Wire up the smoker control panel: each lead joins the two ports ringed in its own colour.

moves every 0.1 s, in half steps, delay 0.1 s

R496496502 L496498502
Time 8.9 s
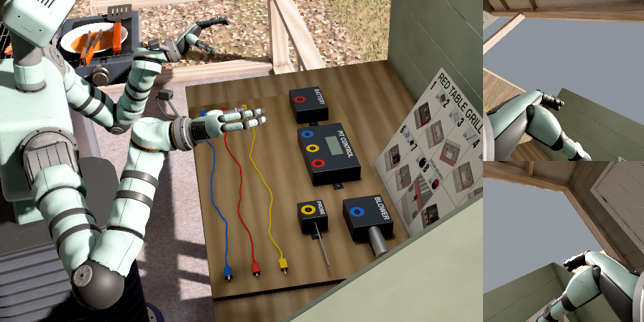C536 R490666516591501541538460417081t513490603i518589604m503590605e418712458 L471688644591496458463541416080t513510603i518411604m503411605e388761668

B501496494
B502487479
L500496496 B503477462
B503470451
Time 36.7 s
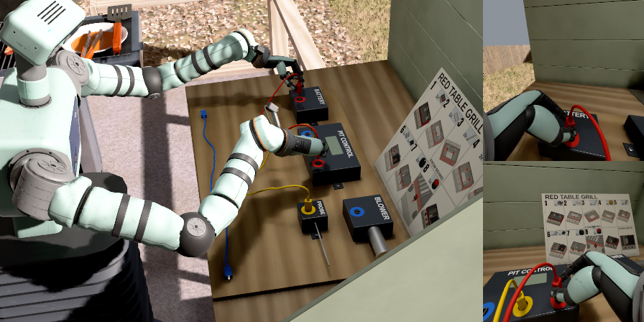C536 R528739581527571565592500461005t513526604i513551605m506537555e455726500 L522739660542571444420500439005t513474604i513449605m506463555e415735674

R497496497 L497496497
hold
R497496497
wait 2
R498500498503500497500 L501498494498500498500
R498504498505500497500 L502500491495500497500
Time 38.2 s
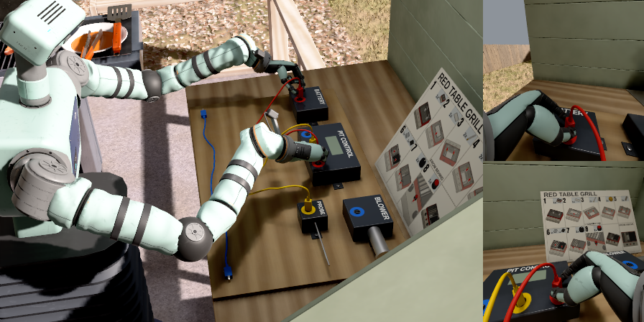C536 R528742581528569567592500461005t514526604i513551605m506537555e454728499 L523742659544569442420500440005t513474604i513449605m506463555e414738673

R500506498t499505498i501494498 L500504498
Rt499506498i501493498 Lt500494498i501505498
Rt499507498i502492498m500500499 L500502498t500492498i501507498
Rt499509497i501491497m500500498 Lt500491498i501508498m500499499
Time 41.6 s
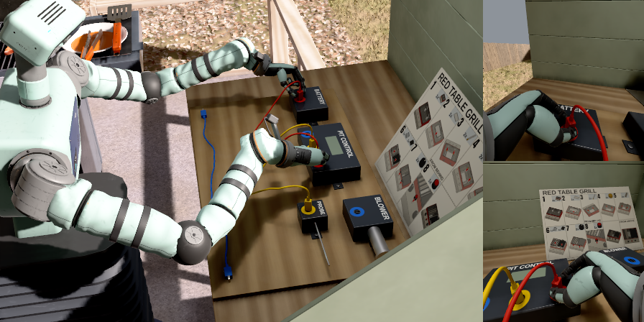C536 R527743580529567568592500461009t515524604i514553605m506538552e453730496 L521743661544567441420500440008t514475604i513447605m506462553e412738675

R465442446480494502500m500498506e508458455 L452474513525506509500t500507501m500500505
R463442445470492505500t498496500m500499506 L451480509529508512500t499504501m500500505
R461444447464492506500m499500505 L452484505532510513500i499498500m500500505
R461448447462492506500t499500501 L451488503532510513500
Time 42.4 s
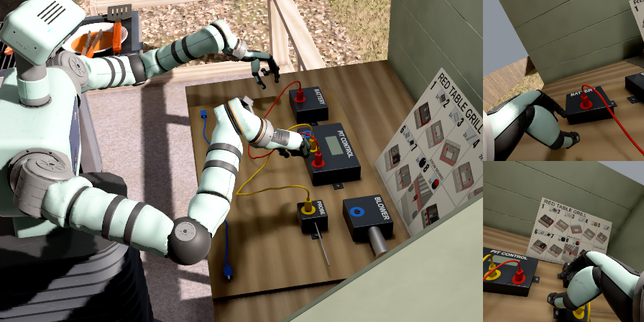C536 R511722556519592535596490473019t513518605i513561605m505536562e455709479 L500737665525593473413509452019t513483605i512439605m506463562e402728687

R452470441462490506500 L449496493532510513500
R451478439463490508500 L449498493532510513500
R451484437463492508500 L449500493532508513500
R449494438462492506500 L449500491532508513500
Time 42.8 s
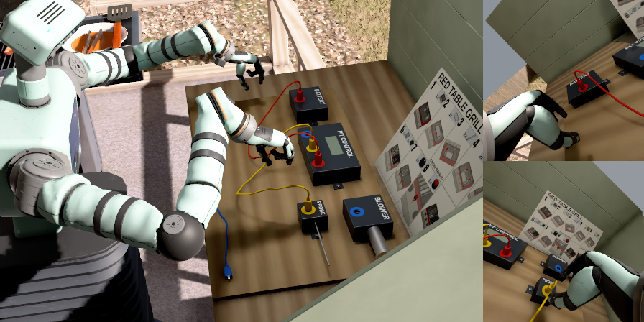C536 R500717542513599509598488483018t513518605i513561605m505536562e452698471 L488738665515599496409512461019t513483605i512439605m506463562e398723691

R450502440462492506500 L451500491532510513500e495486507
R450510440462492506500 L451502491532510515500
R450520442462492506500 L451504491532508515500
R452530443463492508500 L450506489532508513500
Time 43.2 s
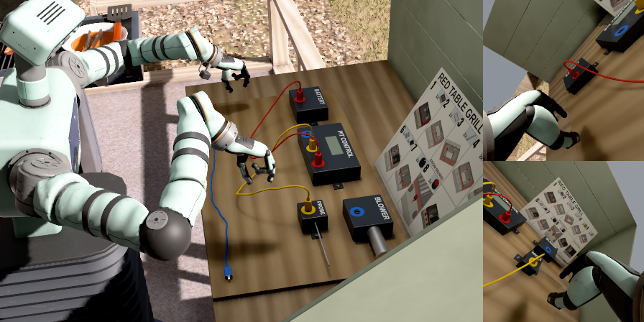C536 R489719527510598482599488493018t513518605i513561605m505536562e447691463 L477739664505598520405511470019t513483605i512439605m506463562e397719693

R455538447463492508500 L450508489532508513500
R458546450462492506500 L451510491532508513500
R461552455462492506500 L451512491532508513500
R465558461464492506500 L451514491532508515500
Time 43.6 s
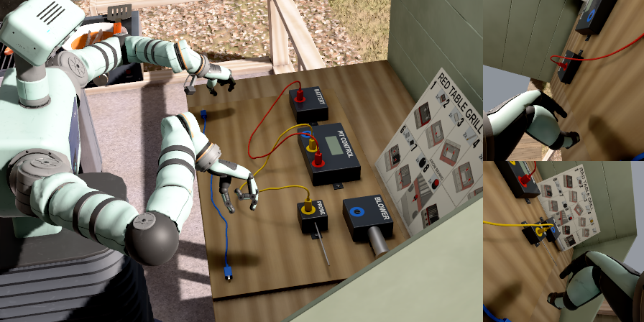C536 R480728515508589456600492502018t513518605i513561605m505536562e444690459 L466741662498590544403508479019t513483605i512439605m506463562e396716694

R467562464464490506500e503510503 L453518492532508513500
R473564471466492506500e512502516 L460522495529508512500
R479560478472494504500e517496523 L468524495525506511500
R484550485480496504500e517498519 L476526495518504508500
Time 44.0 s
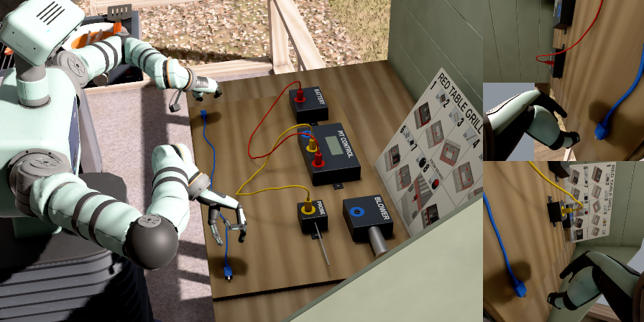C536 R474742507509575435599498510018t513518605i513561605m505536562e446691462 L456745662494577564401503487019t513483605i512439605m506463562e397717693

R490540490490498502500e511504514 L485524497512504506500
R495526495496500501500e508502508 L491518498507502505500
R496512499e505500505 L494510499502500502500
R496506501e502504502 L496506499
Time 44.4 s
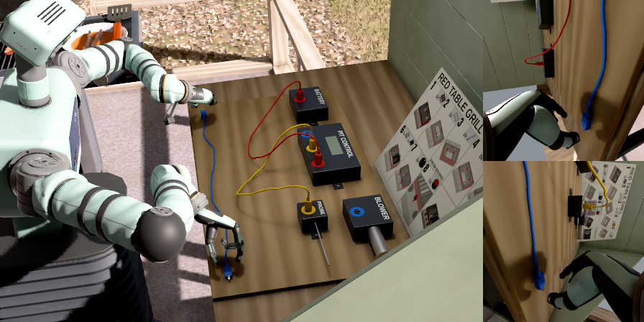C536 R472750505509570429599500512018t513518605i513561605m505536562e448691464 L454750661493571570401500489019t513483605i512439605m506463562e397721693

Re502502500
hold
L500498500
hold
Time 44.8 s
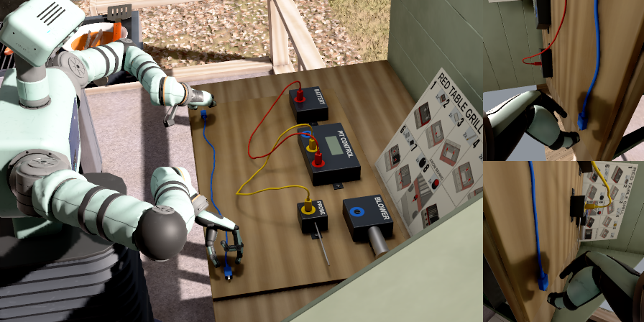C536 R472751505508570429599500512018t513518605i513561605m505536562e448691464 L454751661492571570401500489019t513483605i512439605m506463562e397721693

R498498498
hold
R498500498 L498498498
R496512501 L498510498
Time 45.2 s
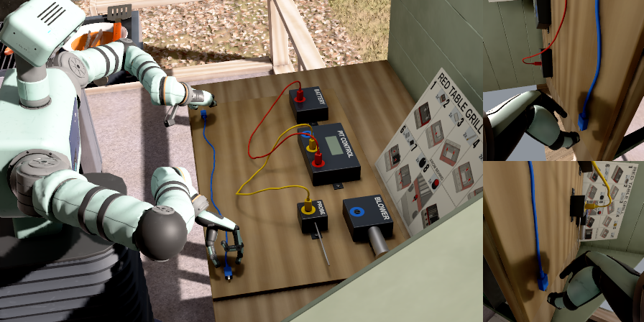C536 R472751505508570429599500512018t513518605i513561605m505536562e448691464 L454751661493571570401500489019t513483605i512439605m506463562e397721693

R497524503502500502500t500502500i500499500 L498522498t500498500i500502500
R498524500t500505499i500497500 L498524498t500495499i501504499
R496520501t500503500i500499500 L498518498t500498500i500502500
R496512501t500505500i500496500 L498512498t500496500i500504500
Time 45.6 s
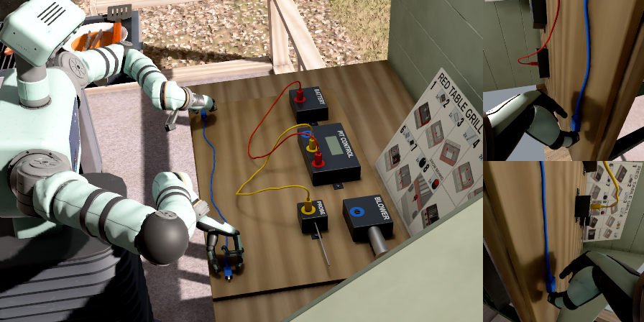C536 R472756505508571430599500511015t513520604i513559605m505536562e449695465 L454756661492571570401500489015t513480604i513441605m506463562e396724692

R498506498t500504500i500496500 L498506498t500497500
R498502498t500504500i500496500 Lt500496500i500504500
Rt500504500i500496500 L498498498t500496500i500504500
Rt500504500i500495500 Lt500496500i500504500
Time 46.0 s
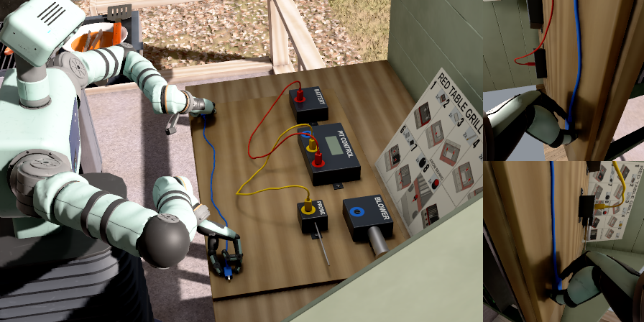C536 R472758505508571430599500512009t513524605i513556605m505536562e449696465 L454758661492571570401500489010t513477604i513445605m506463562e395724692

Rt500505500i500495500 Lt500496500i500504500
Rt500505500i500494500 Lt500496500i500504500
Rt500502499i500497499 Lt501500500i500501500
Rt501506498i501493498m500500499 Lt501496499i501504499
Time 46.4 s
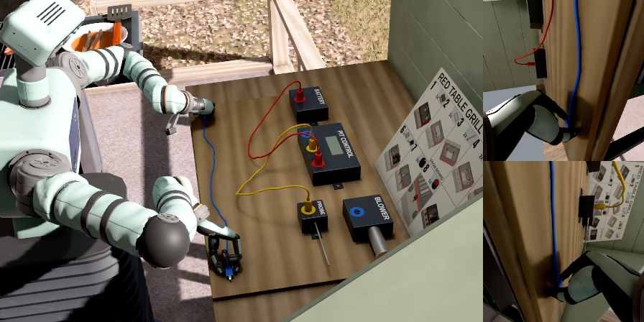C536 R472758505508571430599500512005t512527605i513553606m505536562e449696465 L454758661492571570401500489006t512474605i513448606m506463562e396724692

Rt502510496i502490496m500500497 Lt501492497i501508497m500500497
Rt501507498i501493498 Lt501490497i501509497
Ri501493498m500500497 Lt501492498
Rt501506498m500500497 L498498500t501495499i501505499m500500497
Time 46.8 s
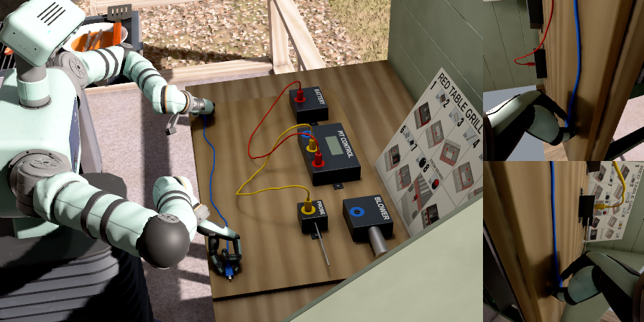C536 R472758505508571430599500512004t513528604i513552605m505537559e449696465 L454758661493571570401500489004t512473604i513449605m506463559e395724692

Rt501503499i501496499 Lt501496499i501504499
Rm500500498
Rt500504499 Lt501495499i501505499m500500499
R498498500t500505499i500495499 Lt501494498i501506498m500500499
Rt500506498i500494498 Lt501493498i501507498m500500498
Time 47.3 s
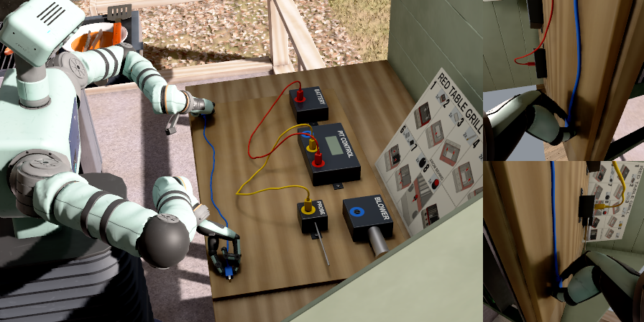C536 R472758505508571430599500512005t513527604i513552605m505537556e449696465 L454758661493571570401500489005t513474604i513449605m506463557e395724692

Rt501507498i501493498m500500499 Lt501489497i501510497e492524492
Rt501505499i501495499 Lt501488497i502512496m500500498e477562479
Lt501489497i502510497m500499498e469590462
Lt501488497i502512496e467598452
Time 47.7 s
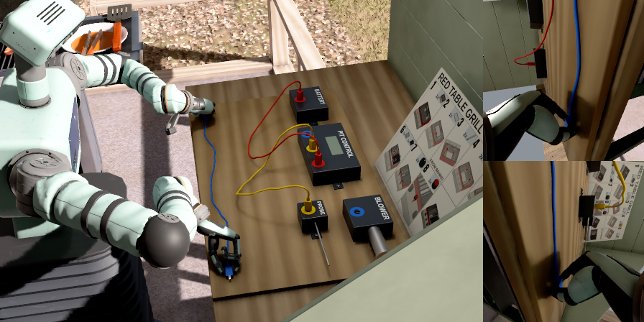C536 R472758505508571430599500512005t513528604i513552606m505537556e449696465 L454758661492571570401500489004t513473604i513449605m506463554e391736688

Rt500506498i501493498 Le469592443
Rt500508498i501492497m500501499 Le474582438
Rt500506498i501493498m500501498 Le477572433
Rt501505499i501495499m500500499 Le480566431
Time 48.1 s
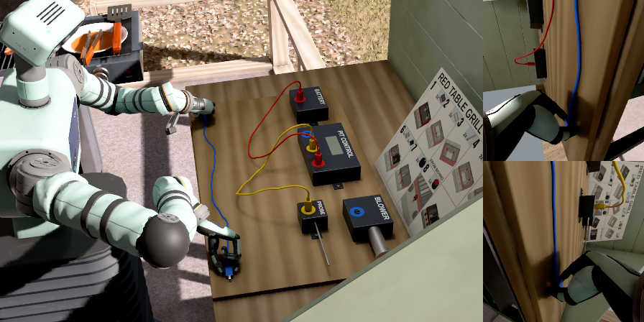C536 R472758505508571430599500512005t512528604i513552605m505538555e449696465 L454758661492571570401500489004t512473605i513449605m506462553e384754675

Le484558430
R498490500503502497500i501495498m500500501 L498490500500496498500e495540442
R500480500507506494500t500507498i501493498 L500480500497494495500e510520461
R504468501510510492500t500505498i500495498 L505468495493490489500t501491497i501509497m500500499e523514466
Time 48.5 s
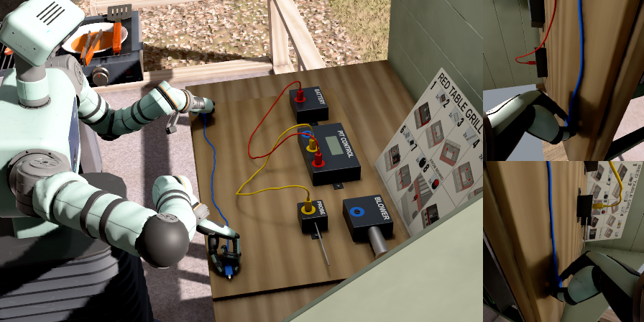C536 R472757505508572431599499510005t513527605i513552605m505537555e449695465 L454757661492572569401501487004t512473605i513449605m506462553e382763664

R511460504515516486500 L512460491488486484500t501495498i501506498
R522456507521520483500i501495499 L523456485485482479500i501505499m500500501
R531458511523520483500 L530458479483478477500
R536464514522520481500 L536464476482478475500
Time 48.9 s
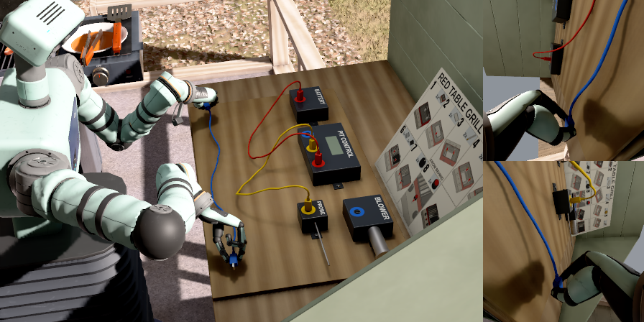C536 R477748507508581442599486494005t512528604i513552605m505538555e448689464 L459748658494581558405513472005t512473604i513448606m506462554e394766650

R540468516524522480500 L539468473482478475500t501495499i501506498m499501501
R541470517524522480500 L541472474482478475500
R543472517524520480500t501506499i501494498 L541474472482478475500m500500501
R543476517524520480500t501507498i501492497 L541478472482480475500t501493498i501507498
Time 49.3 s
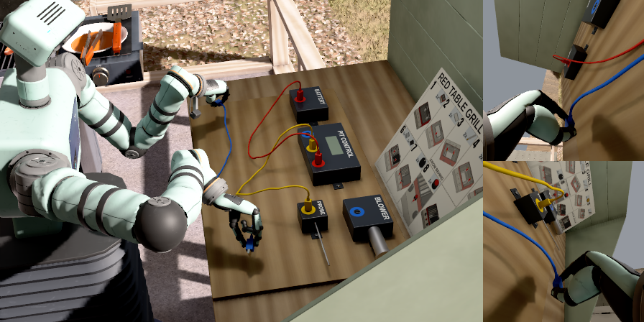C536 R486743511511588454594476477005t512528604i513552606m505538555e448686465 L467743652500588548413524456005t513474604i513449605m505463555e402765642

R543478517524522480500t501509498i501491497m500500499 L543480472482480475500t501491498i501508498m500500499e537484475
R543480519524522480500t501510497i501491497m500500498 L542480470482478473500t501490497i501509497e536482476
R545480519522520481500t501511497i501490497 L542480470480478474500t501489497i501510497m500500498e533482472
R545480517522520481500t502512496i502489496 L543482472480480476500t501488497i501512496
